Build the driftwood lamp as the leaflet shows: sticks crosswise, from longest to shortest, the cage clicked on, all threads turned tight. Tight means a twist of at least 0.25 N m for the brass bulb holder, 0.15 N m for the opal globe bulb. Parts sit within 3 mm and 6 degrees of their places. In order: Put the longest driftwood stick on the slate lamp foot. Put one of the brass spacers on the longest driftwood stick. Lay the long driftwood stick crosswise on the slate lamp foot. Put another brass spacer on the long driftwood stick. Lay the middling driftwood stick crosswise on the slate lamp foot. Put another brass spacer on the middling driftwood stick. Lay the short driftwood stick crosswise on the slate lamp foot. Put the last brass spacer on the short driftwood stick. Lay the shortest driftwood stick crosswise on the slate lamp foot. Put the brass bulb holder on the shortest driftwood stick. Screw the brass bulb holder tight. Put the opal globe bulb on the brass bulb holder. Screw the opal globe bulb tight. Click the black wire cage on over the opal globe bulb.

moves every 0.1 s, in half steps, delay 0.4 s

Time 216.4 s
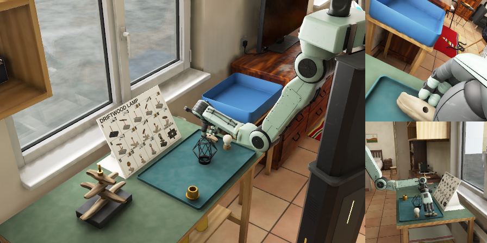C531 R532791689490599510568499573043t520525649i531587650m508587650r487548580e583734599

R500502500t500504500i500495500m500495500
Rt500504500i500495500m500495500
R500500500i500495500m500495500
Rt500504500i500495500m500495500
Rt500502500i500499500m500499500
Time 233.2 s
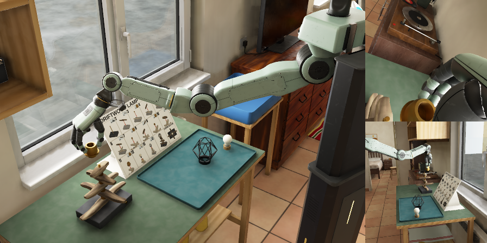C531 R412725571500600500415499447041t520524649i531584650m508584649r487551567e519682582

R509512492
R505512497
R502510499
R500508500
R500510500
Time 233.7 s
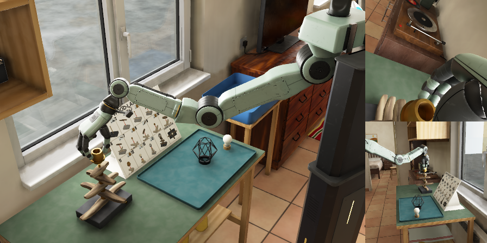C531 R418728566499600500415499447041t520524649i531584650m508584649r487551567e525693579

R500510500
R500508500
hold
hold
R500500500500516500500
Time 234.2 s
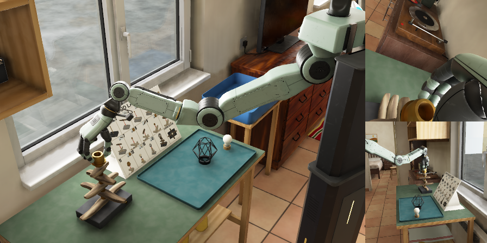C531 R419732565500600500415500447041t520524649i531584650m508584649r487551567e525694579

R500500500500536500500
R500500500500552500500
R500500500500564500500
R500500500500570500500
R502500499503570501500
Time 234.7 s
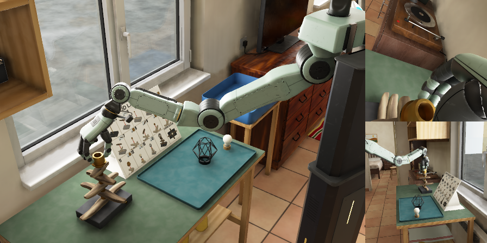C531 R419732565500600500411500455041t520524649i531584650m508584649r487551567e526695578

R502498499503570501500
R500500500502572499500
R500500500502572499500
R502498499503572501500
R500498500503570501500
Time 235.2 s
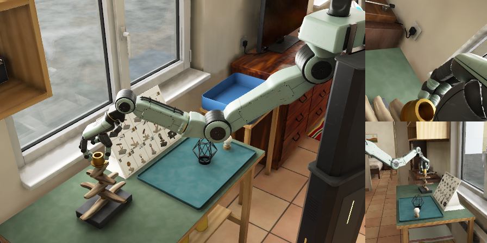C531 R419732566500600499400500508041t519524649i531584650m508585649r487551567e531702570

R500498500502564499500
R502498499502558499500
R500500500502550499500t502507499i500496499m499498500
R500500500502542499500t500501500i500499500m500499500
Rt500499500i500501500m500501500
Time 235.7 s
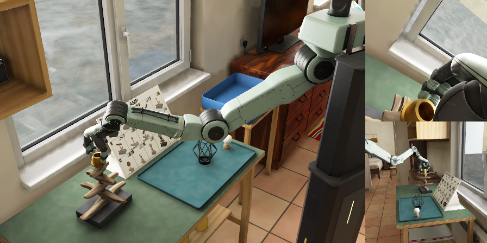C531 R419732566500600499432500573041t519524649i531584650m508585649r487551567e527696560

R500500500500492500500
R502498499500468500500t500499500i500501500m500501500
R503500501500454500500i500501500m500501500
R503500501500450500500t500495500i500505500m500505500
R501500502500444500500t501496500i499509500m500506500r500498505
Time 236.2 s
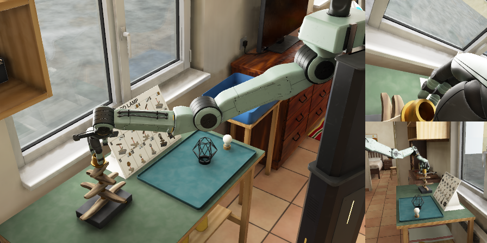C531 R419732565500600500460500592043t518523649i531585650m508586650r487551567e519680555

R500500500500436500500t501498500r500497508
R500502500500430500500i500503500r500497508
R499500503498428501500r500499507
R501500502497428499500r500500505
R501500502497428499500
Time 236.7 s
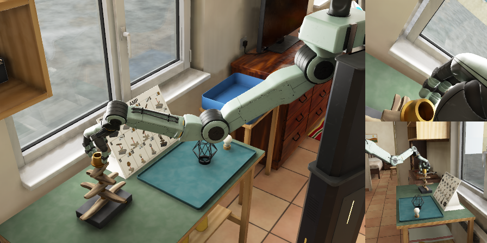C531 R419732565500600501423500563054t519519649i531592650m508591650r487550570e527695560

R498500501498428501500i500499500
R500500500498430501500
R501500502497430499500
R501498502497430499500
R499498503497436499500
